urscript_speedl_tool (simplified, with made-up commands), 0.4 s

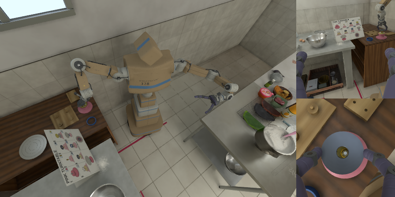R -538 1120 620, -50 85 17, 33 0 95, 65, tips 0 -46 146, 0 36 147. L 475 867 497, -94 7 -34, -34 5 94, 126, tips 0 75 146, 0 -74 147. Base. Camera 1235, 6 85 52, 100 -7 0

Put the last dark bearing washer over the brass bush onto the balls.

right: speedl(in_tool([-0.010, 0.008, 0.012, 0.00, 0.00, 0.00]), a=5)
right: rq_move(153)
right: set_thumb([0.000, 0.000, 0.000])
right: set_index([0.000, 0.000, 0.000])
left: speedl(in_tool([0.000, 0.000, 0.000, 0.00, 0.00, 0.00]), a=5)
left: rq_move(0)
left: set_thumb([0.000, 0.000, 0.000])
left: set_index([0.000, 0.000, 0.000])
set_base([0.000, 0.000, 0.000])
